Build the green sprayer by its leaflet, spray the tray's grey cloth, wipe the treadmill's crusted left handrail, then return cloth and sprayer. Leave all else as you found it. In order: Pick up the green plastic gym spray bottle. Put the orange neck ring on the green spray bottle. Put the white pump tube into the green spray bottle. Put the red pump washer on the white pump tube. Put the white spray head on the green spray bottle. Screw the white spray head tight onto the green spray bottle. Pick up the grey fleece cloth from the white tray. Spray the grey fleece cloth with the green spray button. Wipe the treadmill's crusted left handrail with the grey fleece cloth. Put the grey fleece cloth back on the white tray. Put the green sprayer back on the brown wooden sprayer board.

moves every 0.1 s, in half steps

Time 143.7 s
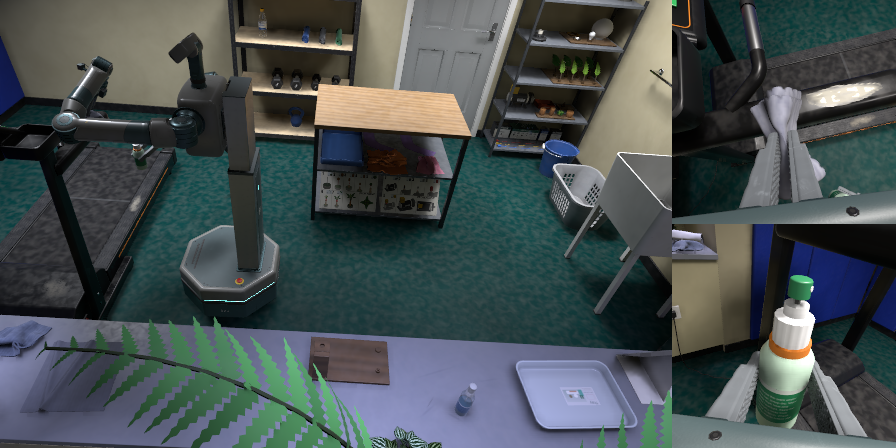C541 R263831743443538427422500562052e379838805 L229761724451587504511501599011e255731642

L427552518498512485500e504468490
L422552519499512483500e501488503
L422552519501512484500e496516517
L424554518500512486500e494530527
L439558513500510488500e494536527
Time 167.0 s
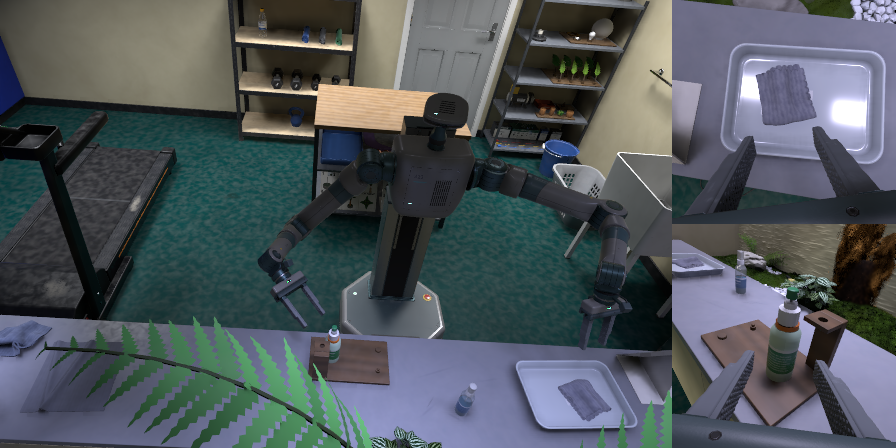C541 R504817488564537433427500431072e482819610 L734801461508595470404499473070e764740559

hold
hold
hold
hold
hold
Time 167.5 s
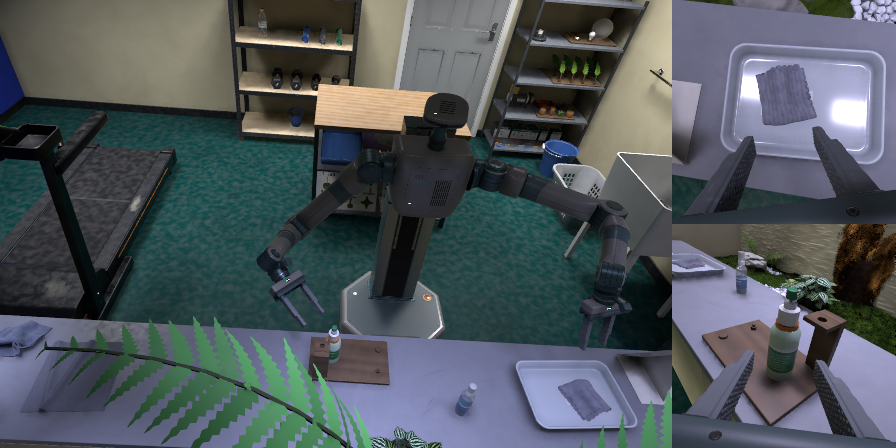C541 R503817488564537433428500431072e482819611 L734801461508595470404500473070e764740559

hold
hold
hold
hold
hold
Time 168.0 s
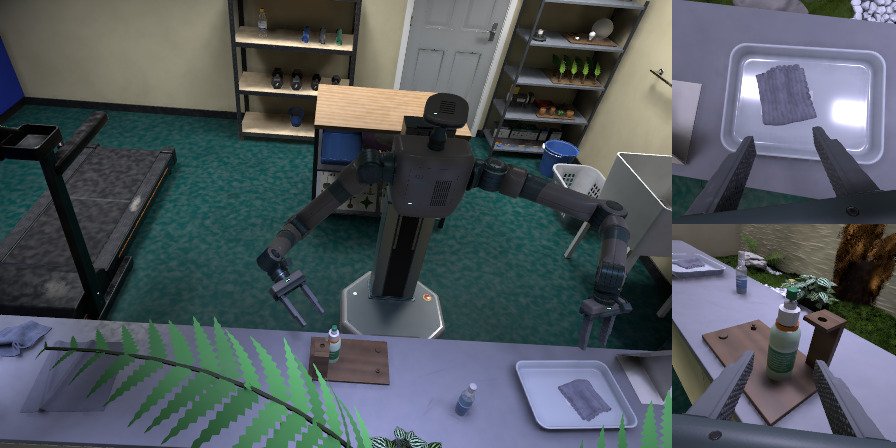C541 R503817488564537433428500431072e482819611 L734801461508595470404500473070e764740559

done
